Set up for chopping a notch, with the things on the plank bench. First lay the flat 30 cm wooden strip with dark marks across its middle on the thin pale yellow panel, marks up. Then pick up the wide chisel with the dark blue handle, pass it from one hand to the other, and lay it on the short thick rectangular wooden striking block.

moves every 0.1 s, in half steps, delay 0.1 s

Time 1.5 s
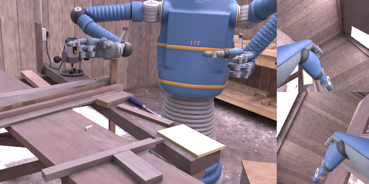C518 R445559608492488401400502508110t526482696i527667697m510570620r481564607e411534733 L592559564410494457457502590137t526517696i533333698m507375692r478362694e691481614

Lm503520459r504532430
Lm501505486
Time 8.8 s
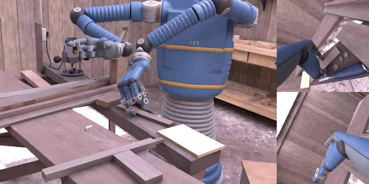C518 R445559608492488401400502508110t526482696i527667697m510570620r481564607e411534733 L506622568534589470564501577031t526464698i527385700m511430619r482435607e600503626

hold
hold
Lt501502500
hold
Li499500499
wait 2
Lt502502501
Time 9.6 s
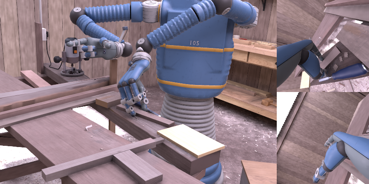C518 R445559608492488401400502508110t526482696i527667697m510570620r481564607e411534733 L506622568534589470564501577031t526465698i527385699m511430619r482435607e600503626

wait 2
Lt501496500i500503500
Lt500495500i500503501
hold
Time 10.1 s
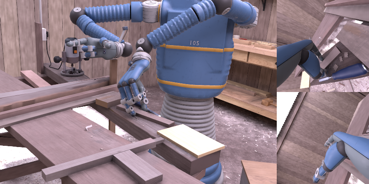C518 R445559608492488401400502508110t526482696i527667697m510570620r481564607e411534733 L506622568534589470564501577030t526464698i527386699m511430619r482435607e600503626

Lt501495500i501504500
Lt501495500i501506500
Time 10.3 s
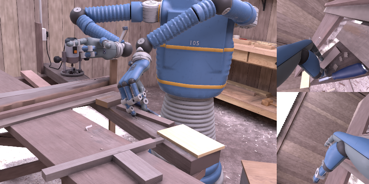C518 R445559608492488401400502508110t526482696i527667697m510570620r481564607e411534733 L507622569534589470564501577027t525462698i527388700m511430619r482435607e600503626

Li501506500
L503500501t501495500i500506500
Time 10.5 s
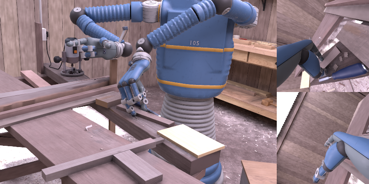C518 R445559608492488401400502508110t526482696i527667697m510570620r481564607e411534733 L507622568534589470564502577023t525459698i528390700m511430619r482435607e600503626

Lt501500500i500507500
Lt501499499i500503499
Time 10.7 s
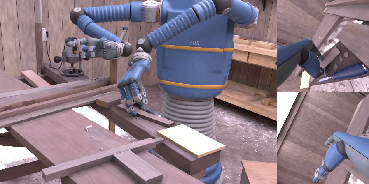C518 R445559608492488401400502508110t526482696i527667697m510570620r481564607e411534733 L506622568534589470564502577021t525458698i528392700m511430619r482435607e600503626

Lt502491498i502509498m500500498r500500498
Lt503481496i503517495m500501495r500500495
Lt503475494i503522494
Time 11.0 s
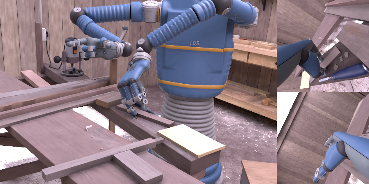C518 R445559608492488401400502508110t526482696i527667697m510570620r481564607e411534733 L506622568534589469564502577021t525459698i528394700m511430619r482435606e600503626

L503488503i503522494m500500495r500500495e497516497
L503466503i503522494m500500495r500500495e511512489
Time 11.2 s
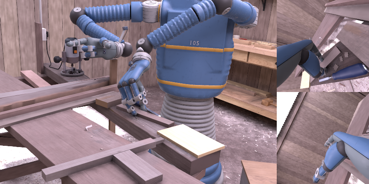C518 R445559608492488401400502508110t526482696i527667697m510570620r481564607e411534733 L507622568534589469564502577019t526457698i528394700m511431615r482435603e600503626

L508442494t503480495i503520495m500500495e526510478
L519422483t502483496i502517496m500500495r500499496e543508469
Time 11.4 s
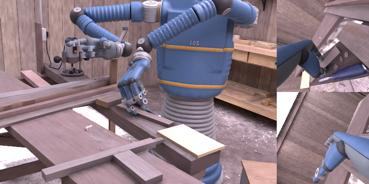C518 R445559608492488401400502508110t526482696i527667697m510570620r481564607e411534733 L506621568534589469564502576018t526457698i528394700m511430612r482435600e601503625

L537418460t502481495i503519495m500500495r500499496e553496467
L558426436500504500500t502479495i503521494m500500495r500499496
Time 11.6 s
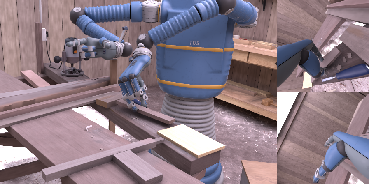C518 R445559608492488401400502508110t526482696i527667697m510570620r481564607e411534733 L507615567533589469565502576018t526457698i528394700m511431609r482435597e605502622

L573444415502510499500t502477494i503522494m500500495r500499496
L585466403502514499500m500499496r499499497
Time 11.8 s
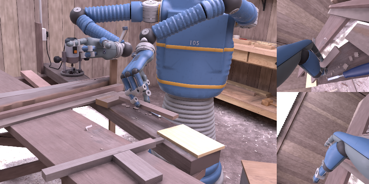C518 R445559608492488401400502508110t526482696i527667697m510570620r481564607e411534733 L511609563533589469565503576018t526457698i528394700m511430606r482434594e611500619

L590484399502516499500m500498497r499498497
L591492396500518500500m500498498e580496468
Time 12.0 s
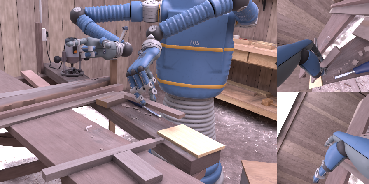C518 R445559608492488401400502508110t526482696i527667697m510570620r481564607e411534733 L517605555532589468568502573018t526457698i528394700m511430603r482434592e618498616

L591494396500518500500
L590494399500518500500
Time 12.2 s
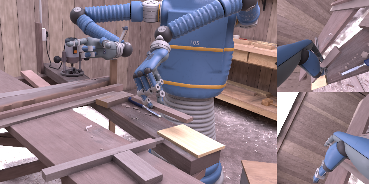C518 R445559608492488401400502508110t526482696i527667697m510570620r481564607e411534733 L525605546531589466572501570019t526457698i528394700m511429602r481432591e626497613

L589500402498516501500
L586508405498516501500
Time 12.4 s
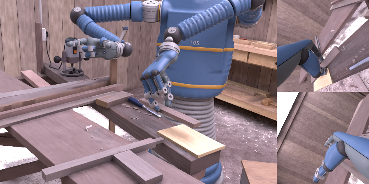C518 R445559608492488401400502508110t526482696i527667697m510570620r481564607e411534733 L532605537529589465576501565019t526457698i528394700m511428601r481432590e634496611

L578518413499512503500
L567524424499508503500
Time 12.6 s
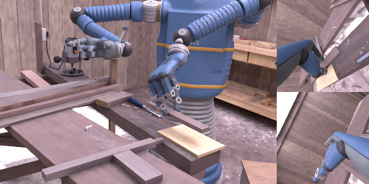C518 R445559608492488401400502508110t526482696i527667697m510570620r481564607e411534733 L539606529527589463579501561019t526457698i528394700m511428601r481432590e640497609

L552528443
L539528459
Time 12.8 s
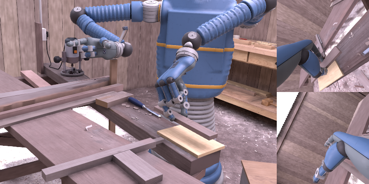C518 R445559608492488401400502508110t526482696i527667697m510570620r481564607e411534733 L545608521526589463581501559019t526457698i528394700m511428601r481432590e645499607

L524520475497500499500e499540494
L514508487e494530496
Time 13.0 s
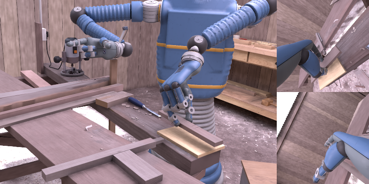C518 R445559608492488401400502508110t526482696i527667697m510570620r481564607e411534733 L549611517525589463581501558019t526457698i528394700m511428601r481432590e647501606

Le490522498
hold
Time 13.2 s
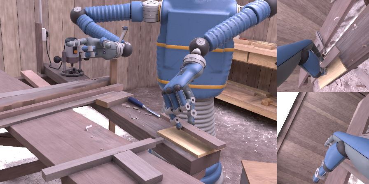C518 R445559608492488401400502508110t526482696i527667697m510570620r481564607e411534733 L550612515525589463581501558019t526457698i528394700m511428601r481432590e648504606

hold
hold
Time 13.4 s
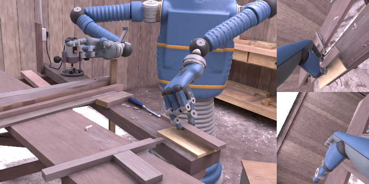C518 R445559608492488401400502508110t526482696i527667697m510570620r481564607e411534733 L550612515526589462581501558019t526457698i528394700m511428601r481432590e648504606

hold
hold
hold
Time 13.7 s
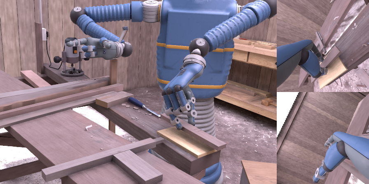C518 R445559608492488401400502508110t526482696i527667697m510570620r481564607e411534733 L550613515526589462581501559019t526457698i528394700m511428601r481432590e648504606

L503504501
L503512501
L503522501497502499500
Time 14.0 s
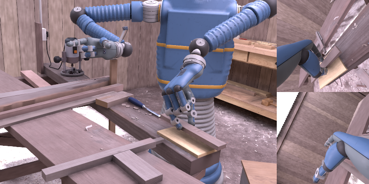C518 R445559608492488401400502508110t526482696i527667697m510570620r481564607e411534733 L550613515526589462581501559019t526457698i528394700m511428601r481432590e648504606

L503524501
L501522502
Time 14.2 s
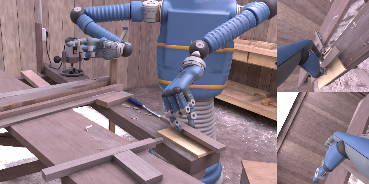C518 R445559608492488401400502508110t526482696i527667697m510570620r481564607e411534733 L550615514526589462581501558019t526457698i528394700m511428601r481432590e647505606

L502520504
L502512504
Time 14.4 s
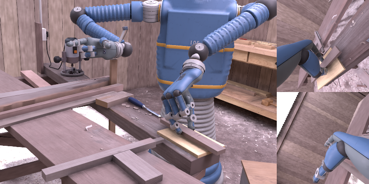C518 R445559608492488401400502508110t526482696i527667697m510570620r481564607e411534733 L550618514526588461582501558019t526457698i528394700m511428601r481432590e647506606

hold
hold
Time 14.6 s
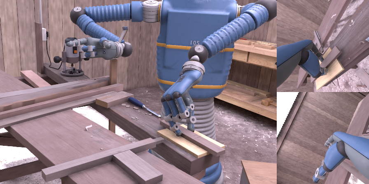C518 R445559608492488401400502508110t526482696i527667697m510570620r481564607e411534733 L550619514526588461582501558019t526457698i528394700m511428601r481432590e646507606

L503496503
hold
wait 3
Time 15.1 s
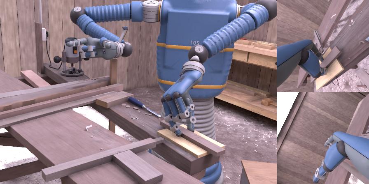C518 R445559608492488401400502508110t526482696i527667697m510570620r481564607e411534733 L550619514526588461582502558019t526457698i528394700m511428601r481432590e646508605

Lt501480495i503520495r500499500
Lt500491498i501509498
Lt500501500i500499500r500501500
Lt501502500i500498500r500501500
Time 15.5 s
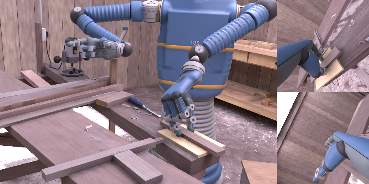C518 R445559608492488401400502508110t526482696i527667697m510570620r481564607e411534733 L550619514526588461582502558020t525457698i528394700m511428601r481431590e646508605

Lt501503500i500497500
Lt500503500i499497500
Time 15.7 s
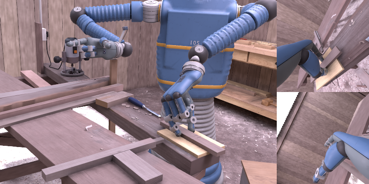C518 R445559608492488401400502508110t526482696i527667697m510570620r481564607e411534733 L550619514526588461582502558023t526459698i528392700m511428601r481432590e646508605

Lt500505500i499495500m500501506r500501505
Lt500503500m500502511r500502508
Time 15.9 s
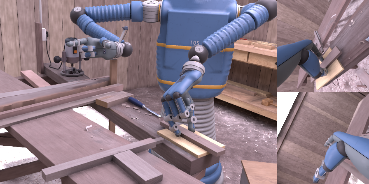C518 R445559608492488401400502508110t526482696i527667697m510570620r481564607e411534733 L550619514526588461582502558026t526461698i527390700m511428601r481432591e646508605

Lm499502513r500502509
Lm499500510r500501509
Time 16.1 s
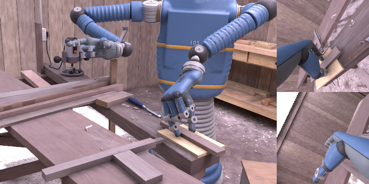C518 R445559608492488401400502508110t526482696i527667697m510570620r481564607e411534733 L550619514526588461582502558029t526463698i527387700m511430609r481434597e646508605

Lm500500507r501501508
L502480504
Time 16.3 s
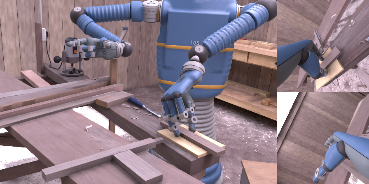C518 R445559608492488401400502508110t526482696i527667697m510570620r481564607e411534733 L550619514526588461582502558029t526463698i527386700m511430615r481435602e646508605

L501458506m500500503
L492436523502502510500r500500501
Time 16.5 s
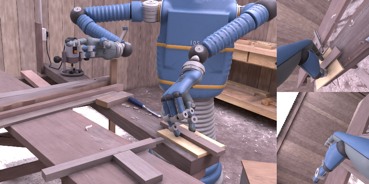C518 R445559608492488401400502508110t526482696i527667697m510570620r481564607e411534733 L550618514526588461582502558029t526463698i527386700m511431618r482435606e646507606

L484430548506504519500
L473438574509506531500m500499501e566482496
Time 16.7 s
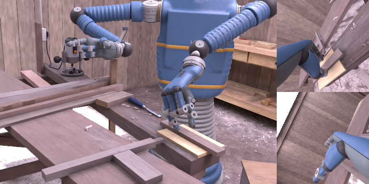C518 R445559608492488401400502508110t526482696i527667697m510570620r481564607e411534733 L549613516523589461582504557029t526463698i527386700m511431619r482435606e647504606

L467450590512506538500e577502493
L462460599513506542500e581522492
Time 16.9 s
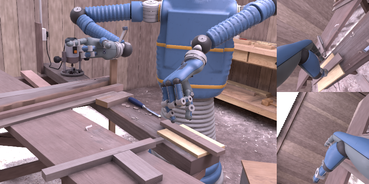C518 R445559608492488401400502508110t526482696i527667697m510570620r481564607e411534733 L546607522514592462582510556029t526463698i527386700m511430619r482435606e653500606

L459466602516506543500e579536492
L457472608519506540500e562542493
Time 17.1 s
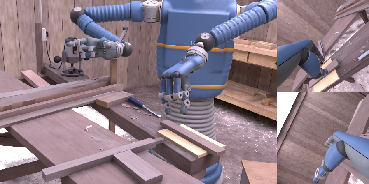C518 R445559608492488401400502508110t526482696i527667697m510570620r481564607e411534733 L542604531502594465581519555029t526463698i527386700m511430619r482435606e662501605

L454480611525506537500e550548494
L450488612529506531500e526542495
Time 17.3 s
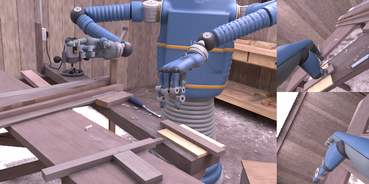C518 R445559608492488401400502508110t526482696i527667697m510570620r481564607e411534733 L537602540490595470580526555029t526463698i527386700m511430619r482435606e669505604

L446496614533506527500
L444506613537506521500
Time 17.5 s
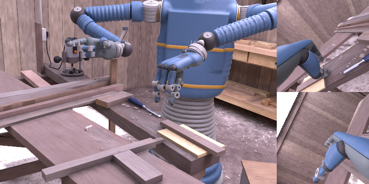C518 R445559608492488401400502508110t526482696i527667697m510570620r481564607e411534733 L532600550481595477578529556029t526463698i527386700m511430619r482435606e673508604

L445512610542506517500e466506497
L444518609544506512500e449494498
